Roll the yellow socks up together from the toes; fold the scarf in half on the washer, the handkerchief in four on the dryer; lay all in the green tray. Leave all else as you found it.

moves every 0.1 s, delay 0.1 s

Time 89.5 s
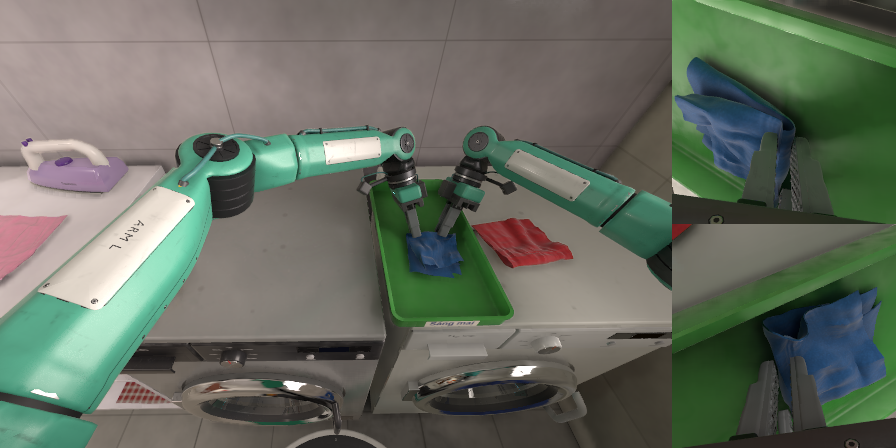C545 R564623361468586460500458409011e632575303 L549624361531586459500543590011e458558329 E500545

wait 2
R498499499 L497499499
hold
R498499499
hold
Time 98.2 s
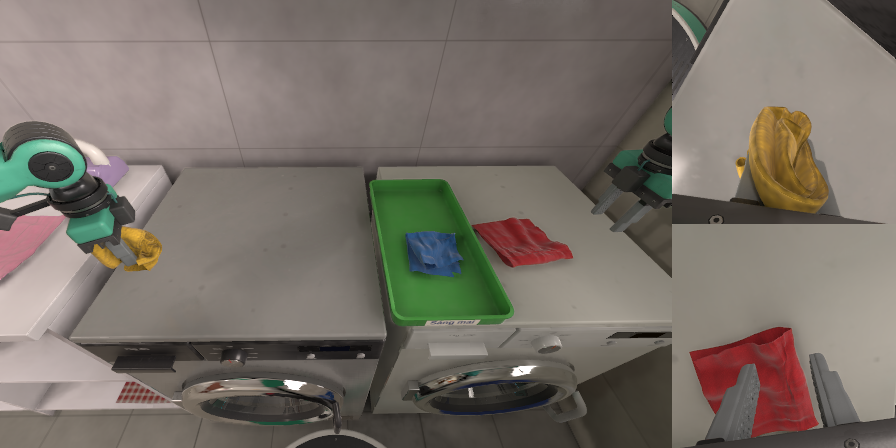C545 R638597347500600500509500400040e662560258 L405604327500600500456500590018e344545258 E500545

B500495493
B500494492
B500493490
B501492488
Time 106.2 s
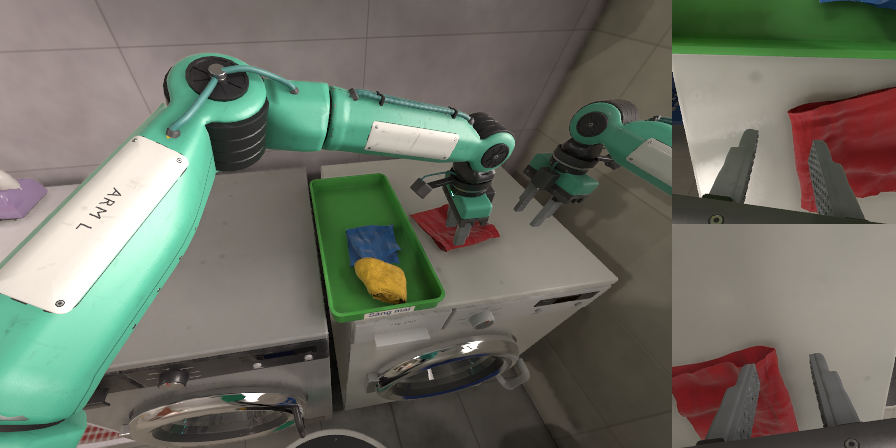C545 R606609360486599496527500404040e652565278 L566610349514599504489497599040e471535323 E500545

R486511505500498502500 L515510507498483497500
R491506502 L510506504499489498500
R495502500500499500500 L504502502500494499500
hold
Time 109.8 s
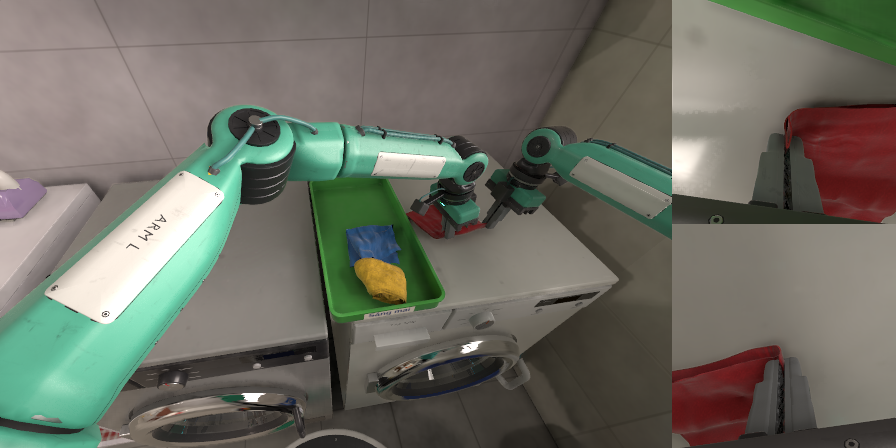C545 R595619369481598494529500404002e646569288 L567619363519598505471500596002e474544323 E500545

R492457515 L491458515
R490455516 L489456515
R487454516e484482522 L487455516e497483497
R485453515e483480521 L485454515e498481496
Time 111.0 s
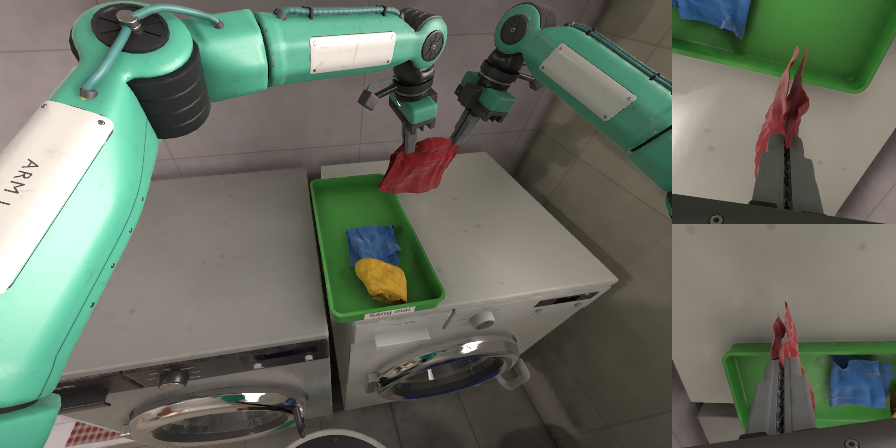C545 R563578392478597508525514404002e623554312 L535579387516597518475486596002e450522324 E500545

R455499520503504501500e468496520 L454499524503504501500
R455498520504504501500 L454499524503504501500e472505502
R455498519504504501500 L455499523503503501500e475505502
R458501519503503500500 L458501522503503500500e477507502
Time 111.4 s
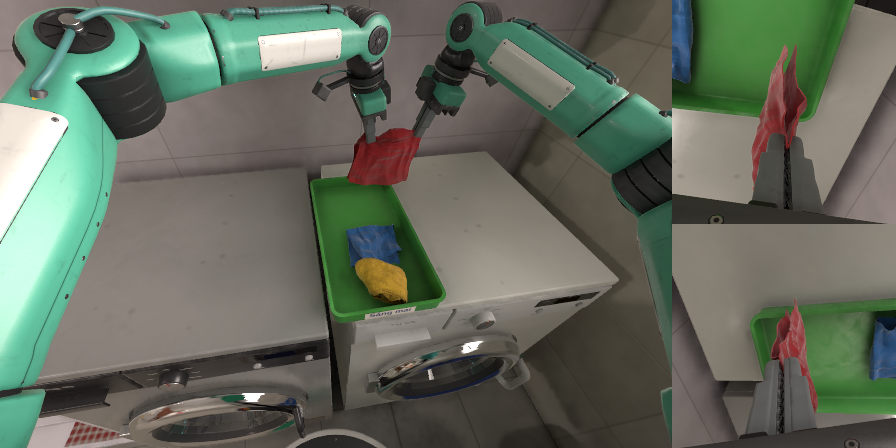C545 R544578401477596514519518403002e609551321 L515579398515597521481482597002e437524325 E500545

R461507518502503500500 L461507521503503500500e479510502
R468515515502502501500 L468515518e485515504
R477521512 L477521513501501501500e490517504
R487519508501501500500 L486519508e496514504
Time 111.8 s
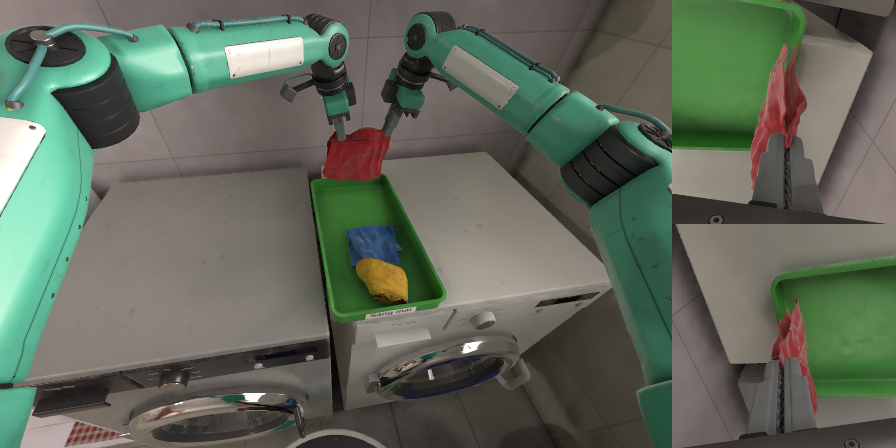C545 R530584409477596516516520403002e596553326 L501585406516596523484480597002e429529326 E500545

R493514502 L493514503501500500500e498510503
R498512496502500500500 L497512496502500500500e496506501
R501514490503500501500 L500513489503500500500e493503500
R503520483505500501500 L502520482505500501500e489502499
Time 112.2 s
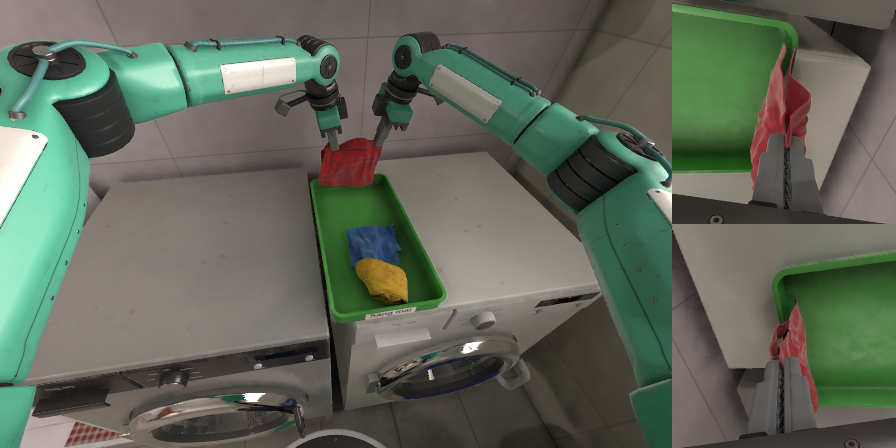C545 R528591408477595519515523404002e598557326 L499592405516595525484477596002e425530325 E500545

R503527476507500501500 L504527477507500502500e488501498
R504529472509500502500 L504529473509500502500e489498497
R505528471510500502500 L504527471510500501500e492495497
R504528470510500502500 L503527469510500501500
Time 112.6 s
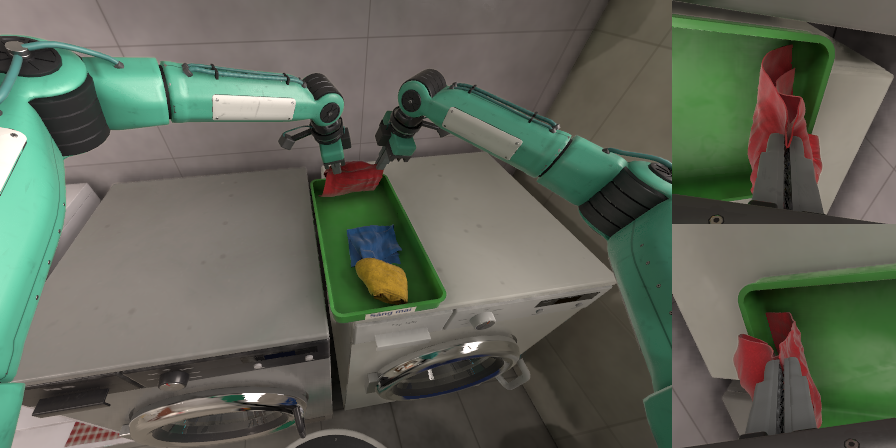C545 R530604397475592532515536408002e613566318 L501605394514592538485464592002e419528324 E500545

R504527471510500501500 L503527471510500502500
R503525473509500501500 L503526474509500502500
R503523476508500502500 L503524476508500501500
R503523479507500501500 L502523478507500501500
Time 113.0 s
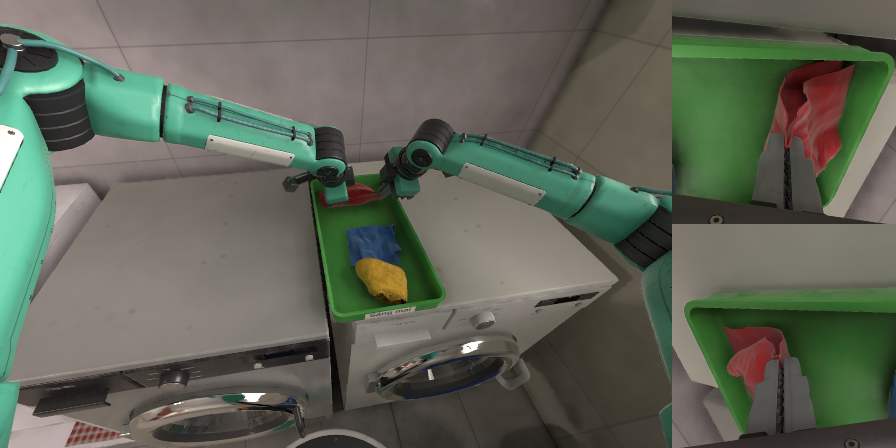C545 R531615385473585544513549414002e625574310 L503616382512586550486451586002e420527324 E500545

R502521481507500501500 L502521480507500501500
R502516484505500501500 L501516485505499501500
R501510489503500500510 L501510489503500501510e508505503
R500504494499500499509 L500504493499500500509e504500501
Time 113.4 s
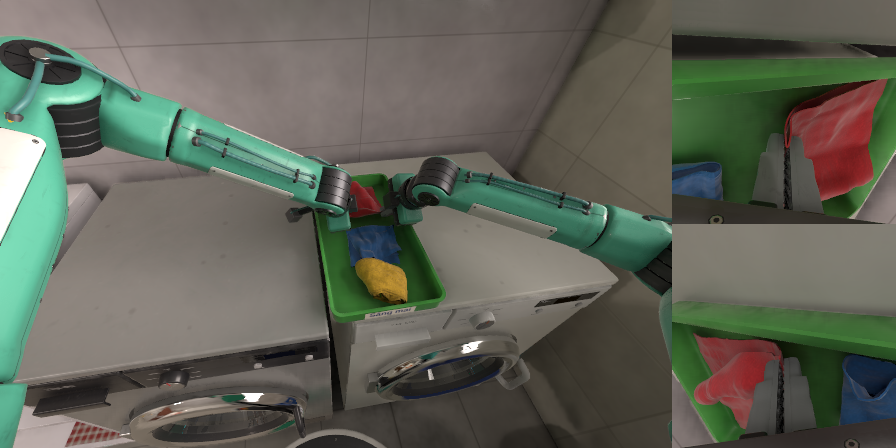C545 R533623379472581551513556418012e629579305 L504624376511582556487445582008e422530325 E500545

R500500496494499499510 L499499496495500499514
R499497497492499499500 L499497497492500499500
R499496497493500499500 L499497497492500499500
R499497497496500499500 L500497498
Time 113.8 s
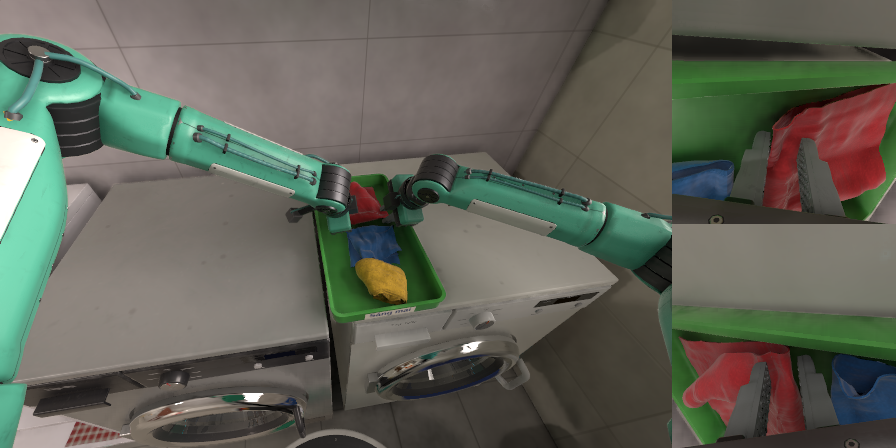C545 R533623377473586542514547413022e628577307 L504624374512587548486454587022e421529325 E500545

R500498498
hold
hold
hold
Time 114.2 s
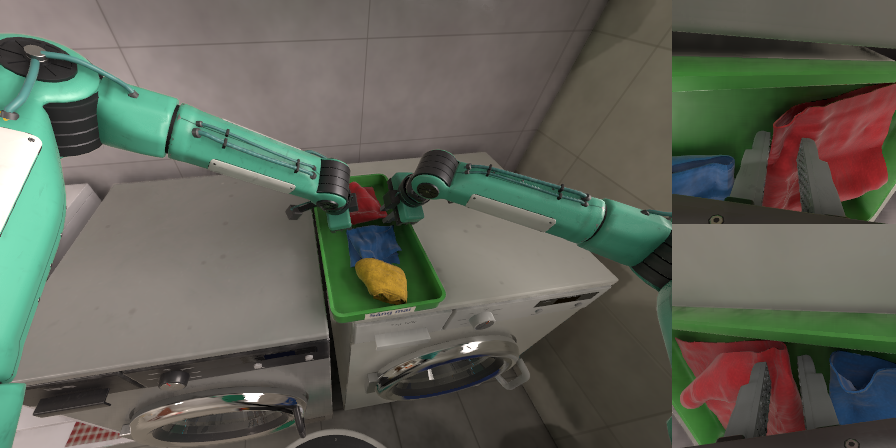C545 R533623377473587541514546412022e628577307 L504624374512587547486454588022e421529325 E500545

hold
R499500498497500499503 L499500497497500499503
R500500496492500499505 L500500495492500498505
R500500494487500498500 L500500493487500498500
R500499492483500497504 L500500492483500497504
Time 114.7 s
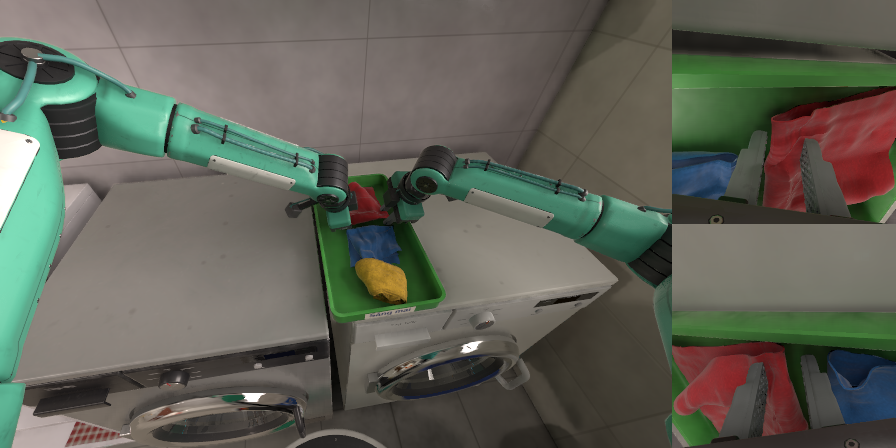C545 R533623376475592531515535408027e626576309 L504624373514592537485465592027e419531325 E500545

R501494492480500497500 L499495493480500497500
R502487494480500497504 L497487494480500497504e492512501
R505478500483500497500 L494477498483500497500e493507500
R508470506487500498508 L489469503487500497508e491501498
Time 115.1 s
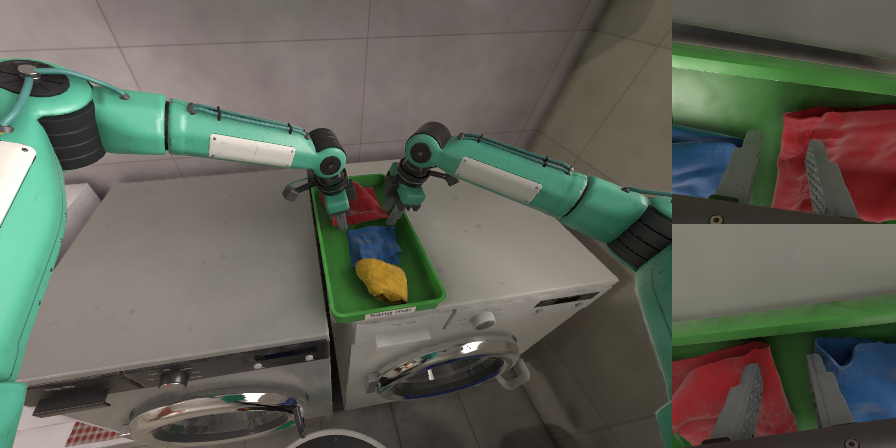C545 R535618374479598504516507402035e619571314 L503619371518598510484493598035e416534325 E500545

R513466509493500498500 L483467504492500499500
R519467508498500497507 L478467501497500502507
R527470501500500495500e508482496 L474470491499500504500
R532475492501500494500e514482492 L471475480499501506500
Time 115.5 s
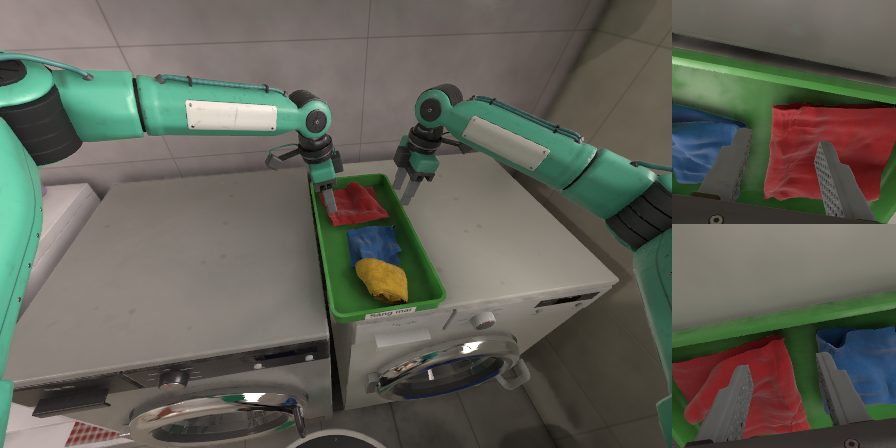C545 R544604377484599497516500401050e619564315 L494605371516599502484500599050e409529321 E500545

R536477486501500493500 L469477473499500507500
R538479483501500493500 L468478470499500507500e480480484
R537480483501500493500 L469480470499500508500e481480483
R533482484501500493500 L472482472499500507500e484484485
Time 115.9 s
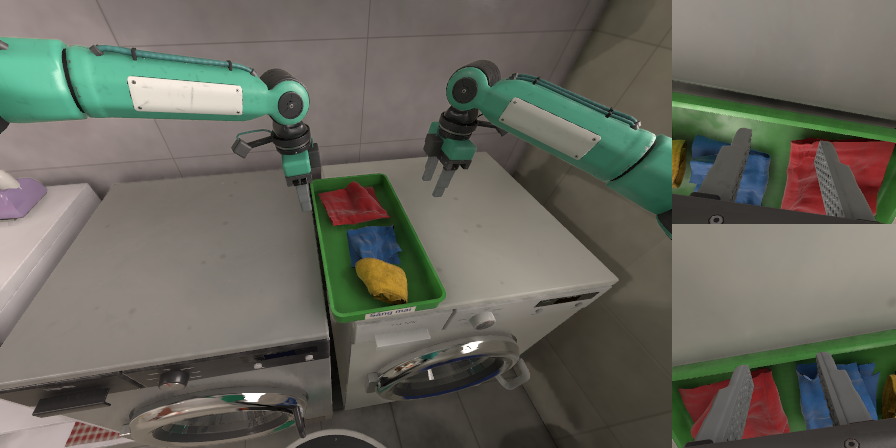C545 R560595371494600499516500401050e629557308 L481595359506600501484500599050e399520314 E500545

R525486488501500495500 L478486479499500505500
R516491492500500497500 L485491486499500504500
R508496496500500498500 L493496493
hold
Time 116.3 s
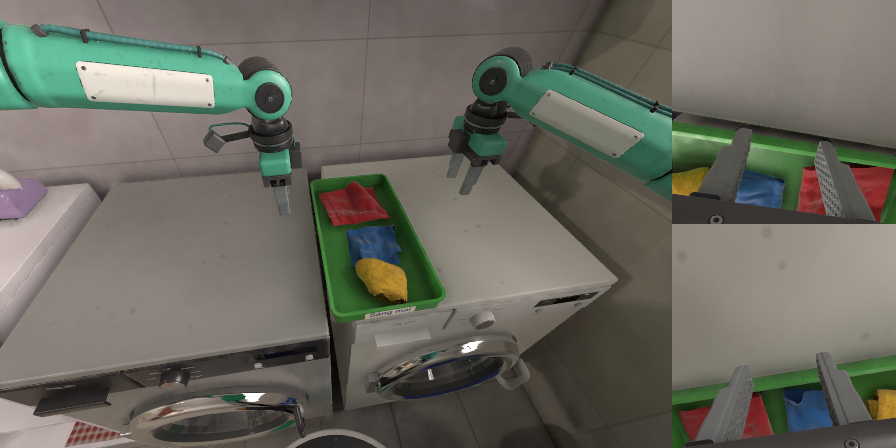C545 R568591368499600500516500401050e634555304 L474591352500600500484500599050e394516310 E500545

hold
hold
R493501504500500501509 L503502505500500499497
R485504510500500502518 L509505514501500498495
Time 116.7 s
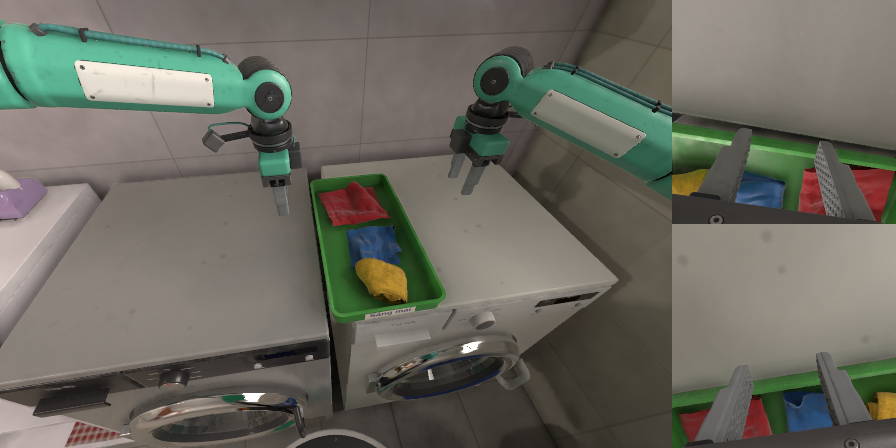C545 R567591369499600500516500401058e633555305 L475592354501600500484500599047e395517311 E500545

R476509519499501504500 L516509525501500496500
R468512527499501505500 L522512534501500494500e522516518
R463514531500500506500 L526515539501500494500e527519520
R460515531500500506500 L528515541501501494500e530523521
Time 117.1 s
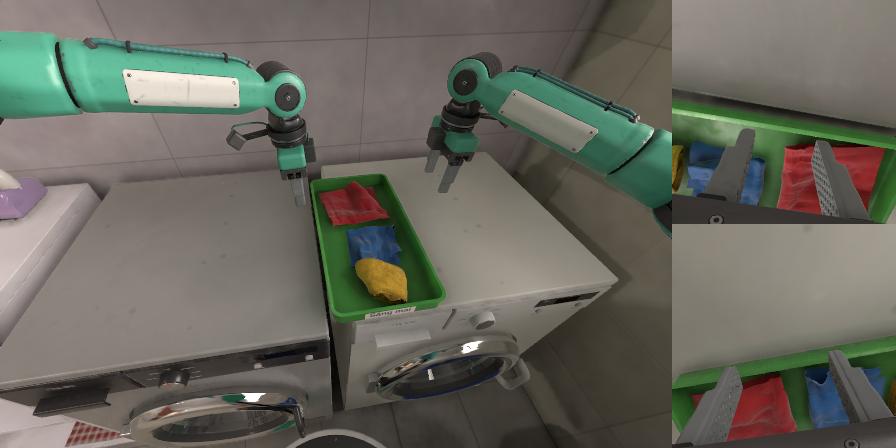C545 R554596380492600499516500401068e622558313 L484597368508600501484501599045e404523317 E500545

R460515532500500506500 L529515542502501493500e531525520
R461514532500500507503 L528515541502500493500e532525518
R462514530499501507500 L526514539502500493500e533526517
R465513528500501506500 L525512537502500494500e533526514
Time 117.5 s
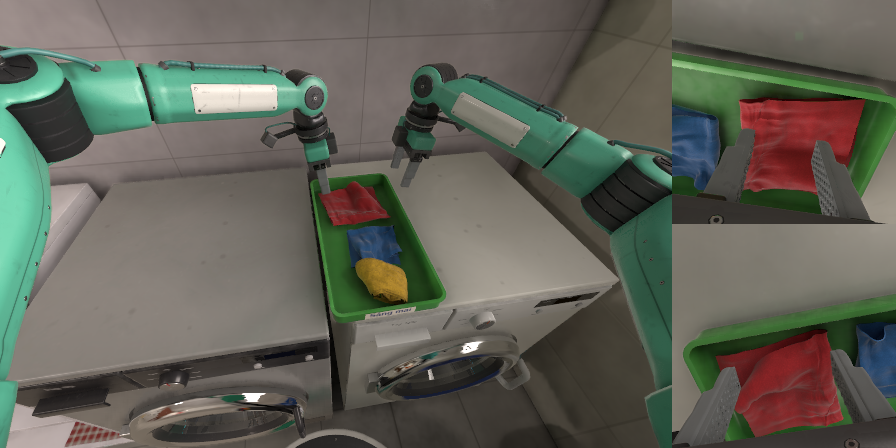C545 R537604394482598496515499401071e604562323 L496604386517598502485501599045e417533325 E500545

R473509521501500504500 L519509528501500495500e527522510
R483505513500500502500 L512506517501500496500
R492502505 L505501507
R497500500501500501500 L501499501
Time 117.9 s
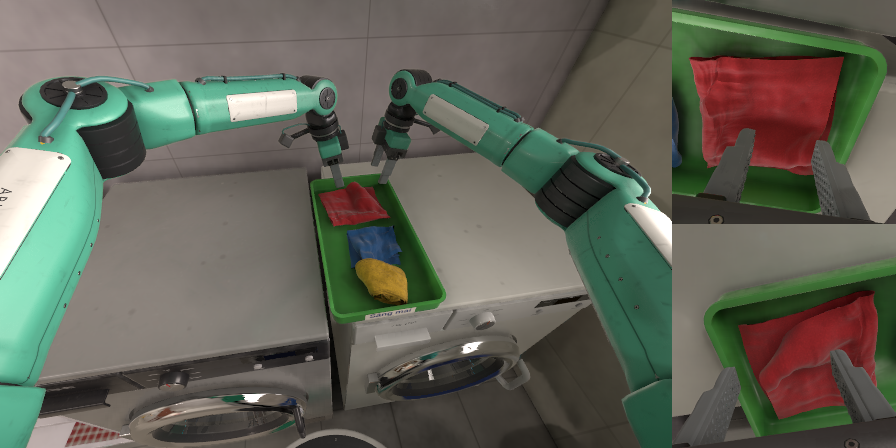C545 R529607401478597496515499401071e594564326 L502608395522597503485501599045e425540328 E500545

hold
hold
R504498500500500499509 L502499500501505501503
R508498500500500498518 L504499501502511503508
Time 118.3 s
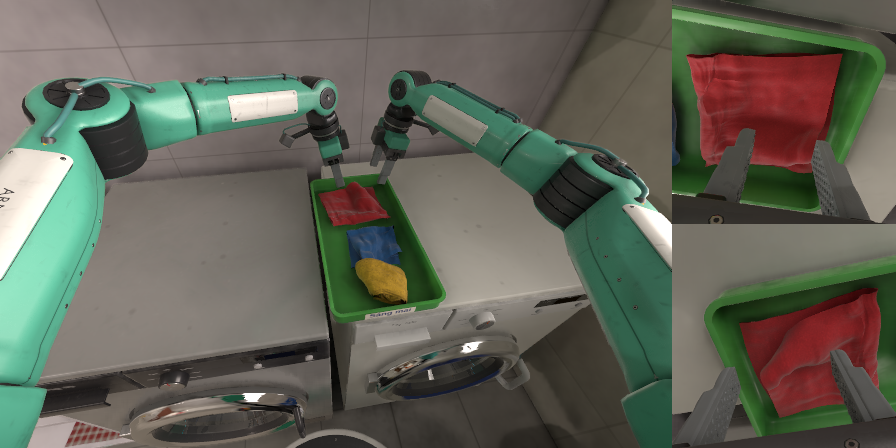C545 R529607401478597497515500401080e595564327 L502607396522598503488500599048e426540328 E500545

R513497500501500496500 L507499502504517504500
R517497501501500495510 L509500503504522504504
R518497501501500495500 L509500503504524505500e525506503
R518499501501500495500 L509501504504524505500e526505502
